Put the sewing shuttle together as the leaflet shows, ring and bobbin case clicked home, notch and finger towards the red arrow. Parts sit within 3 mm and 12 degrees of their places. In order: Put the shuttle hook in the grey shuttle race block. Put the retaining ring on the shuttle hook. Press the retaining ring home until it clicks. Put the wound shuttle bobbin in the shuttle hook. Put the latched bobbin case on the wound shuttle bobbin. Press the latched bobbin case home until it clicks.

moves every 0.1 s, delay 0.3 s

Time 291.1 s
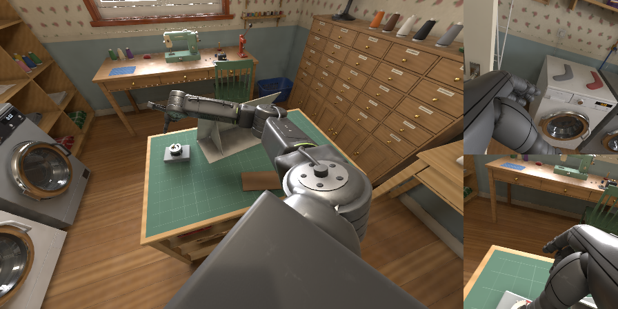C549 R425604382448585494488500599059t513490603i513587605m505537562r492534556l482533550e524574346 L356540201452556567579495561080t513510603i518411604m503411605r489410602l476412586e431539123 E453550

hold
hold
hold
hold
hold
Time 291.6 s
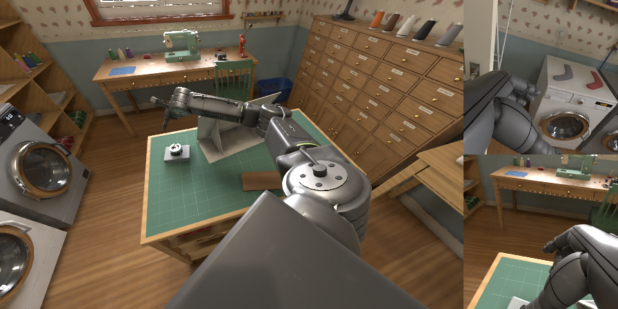C549 R425601382443582492487500599060t512489603i513587605m505537562r492534556l482533550e528574346 L356541201452556567579494561080t513510603i518411604m503411605r489410602l476412586e431539123 E453550

hold
hold
hold
hold
hold
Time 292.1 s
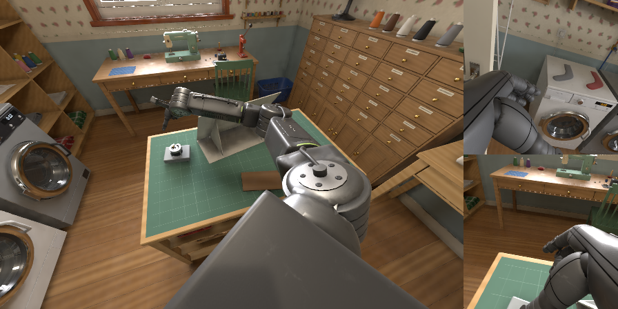C549 R425601382443582492487500599060t512489603i513587604m505537562r492534556l482533550e528574346 L356540201452556567579495561080t513510603i518411604m503411605r489410602l476412586e431539123 E453550

hold
hold
hold
hold
hold
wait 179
done
